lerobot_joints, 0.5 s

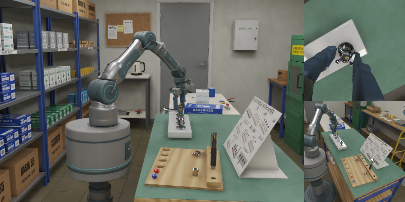R joints -50 44 85 -1 42 96, 465 511 100, 11 11 -99, 70 70 16, 49. Torso joints 175. Base. Camera 395 -1672 528, -6 98 -17, 100 6 0
{"j1.pos": -49.9, "j2.pos": 43.5, "j3.pos": 84.6, "j4.pos": -1.2, "j5.pos": 42.5, "j6.pos": 95.9, "grip.pos": 55, "t1.pos": 174.5, "forward.pos": 0.0, "left.pos": 0.0, "turn_left.pos": 0.0}

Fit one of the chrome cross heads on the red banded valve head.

{"j1.pos": -49.8, "j2.pos": 42.0, "j3.pos": 84.1, "j4.pos": -1.1, "j5.pos": 44.6, "j6.pos": 95.7, "grip.pos": 54, "t1.pos": 174.5, "forward.pos": 0.1, "left.pos": -0.1, "turn_left.pos": 0.0}
